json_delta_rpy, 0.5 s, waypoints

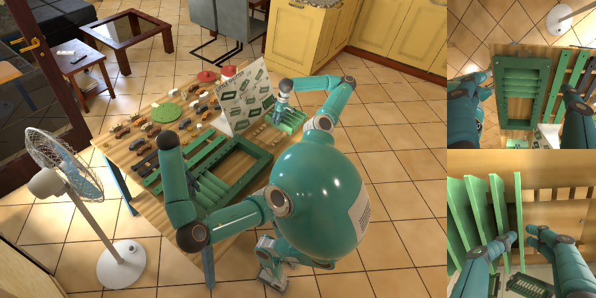R 336 -377 61, 1 1 -100, 11 99 1, 14, tips 0 -16 145, 12 15 146, -12 15 146. L 411 328 244, -2 -10 -99, 99 -11 -1, 126, tips 0 75 145, 12 -74 147, -12 -74 147. Base. Camera -82 760 1122, 38 -55 -74, -82 -57 0

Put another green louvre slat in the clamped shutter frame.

{"right": {"position": {"x": 0.0, "y": 0.0, "z": -4.0}, "rotation": {"roll": 0.2, "pitch": -0.1, "yaw": 0.3}, "grip": 0.02, "thumb": {"thumb_x": 0.0, "thumb_y": 3.9, "thumb_z": -0.8}, "index": {"index_x": 0.0, "index_y": -4.4, "index_z": 0.2}, "middle": {"middle_x": 0.0, "middle_y": -7.0, "middle_z": 0.1}}, "left": {"position": {"x": -0.4, "y": 0.3, "z": -0.7}}, "base": {"forward": 0.0, "left": -0.1, "turn_left": 0.0}}
